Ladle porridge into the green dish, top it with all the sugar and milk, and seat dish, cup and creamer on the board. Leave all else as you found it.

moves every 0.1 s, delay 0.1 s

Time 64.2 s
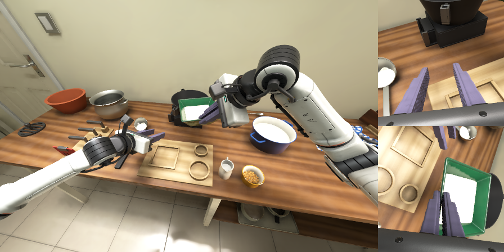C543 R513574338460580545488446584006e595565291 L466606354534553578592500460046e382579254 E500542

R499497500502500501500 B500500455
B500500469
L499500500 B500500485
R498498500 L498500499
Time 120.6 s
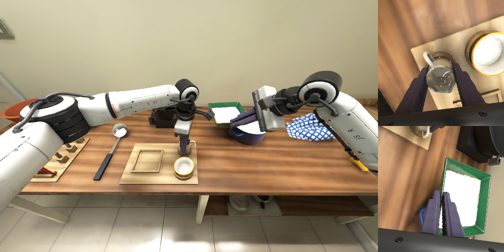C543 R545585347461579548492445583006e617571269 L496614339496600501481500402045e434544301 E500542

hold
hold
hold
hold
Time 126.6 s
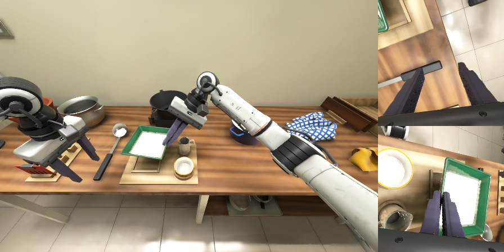C543 R478597328445579473417446510006e568568297 L417599304495600501481500402065e368539250 E500542

R489512495501491502500
R493510497500494502500
R497510498
R499511500
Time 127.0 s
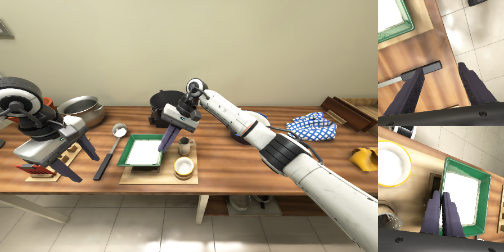C543 R474603326449579466416446499006e560567297 L417599304495600501481500402065e368539250 E500542

R500512500500500502500
R500510500
R500507500
R500504500
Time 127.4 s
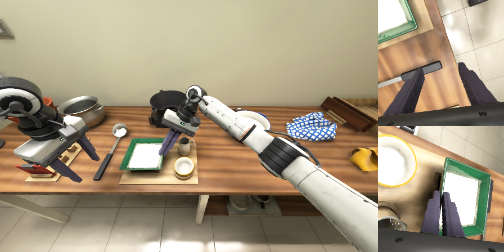C543 R474609326449579466416446499006e560570296 L417599304495600501481500402065e368539250 E500542

R500501500499500502500
R500499500
hold
hold
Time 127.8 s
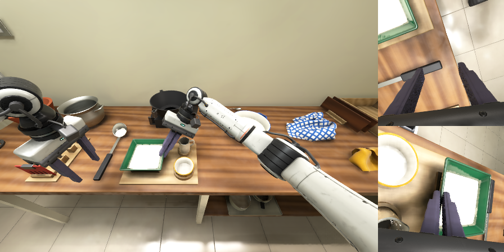C543 R474610326449579466416445500006e560570296 L417599304495600501481500402065e368539250 E500542

hold
R499500499500500500518
hold
hold
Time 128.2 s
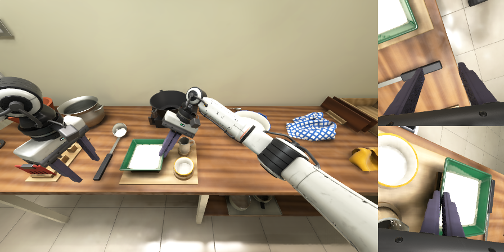C543 R473610326449579466416446500006e559570296 L417599304495600501481500402065e368539250 E500542

R500500500
hold
R504498502
R506492503
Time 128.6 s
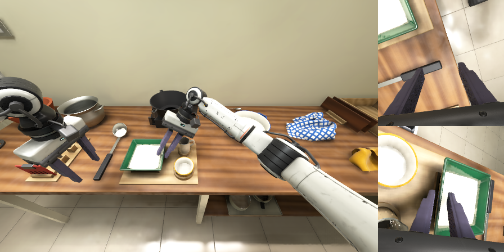C543 R473610326449579466416445500024e559570296 L417599304495600501481500402065e368539250 E500542

R511483503
R516477501
R522471494
R525468486e523498500
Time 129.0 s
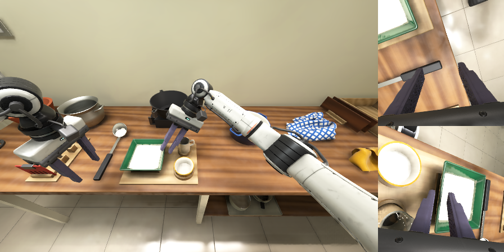C543 R479602327449579466416445500024e563568297 L417599304495600501481500402065e368539250 E500542

R525470481e523502497
R522474480e521500497
R516480484e519494499
R510487489e516490501
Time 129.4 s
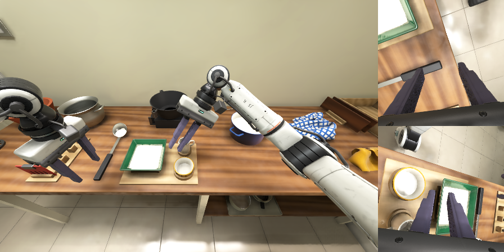C543 R489590319449579466416445500024e574568296 L417599304495600501481500402065e368540250 E500542

R505494495e508492502
hold
R500500500
hold
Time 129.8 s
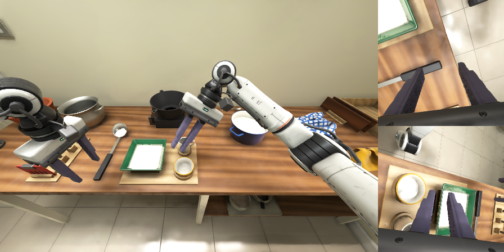C543 R491587317449579466416445500024e578565296 L417599304495600501481500402065e368539250 E500542

hold
hold
hold
hold
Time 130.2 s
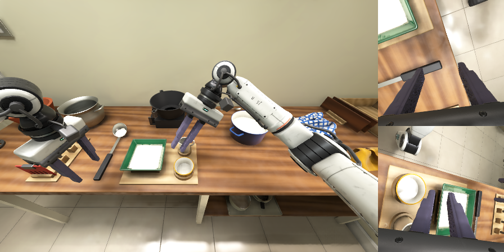C543 R491587317449579466416445500024e578565296 L417599304495600501481500402065e368539250 E500542

hold
hold
hold
hold
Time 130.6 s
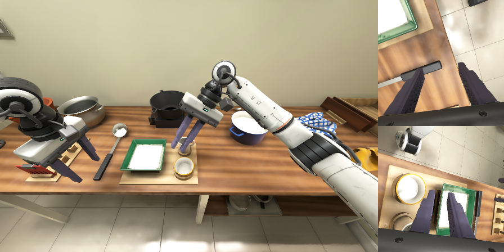C543 R491587317449579466416445500024e578565296 L417599304495600501481500402065e368539250 E500542

hold
hold
hold
hold
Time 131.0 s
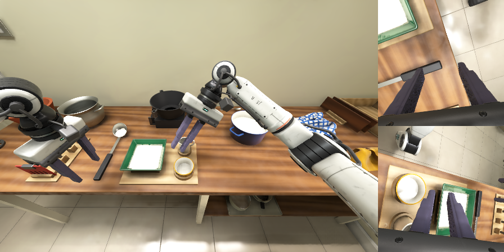C543 R491587317449579466416445500024e578565296 L417599304495600501481500402065e368539250 E500542

done
